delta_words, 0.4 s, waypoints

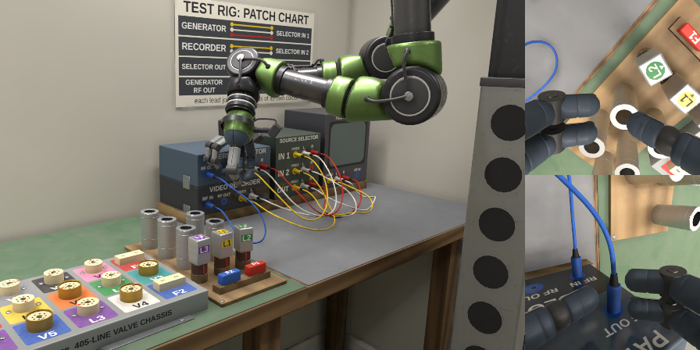R -105 264 1225, -44 82 -37, -54 -57 -62, 19, tips 0 -18 130, 12 17 131, -12 18 130. L -40 240 1007, 3 100 8, -21 8 -97, 19, tips 0 19 129, 12 -17 131, -12 -18 131. Base. Camera 413, 1 21 98, 100 -3 0

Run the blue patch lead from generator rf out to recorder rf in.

R right 150 up 42 away 15 tipaway 3 cw 7 tipleft 3 close 1t500500499i500500500m500499500 L right 0 open 1t500501501i500500500m500500500 B500500500
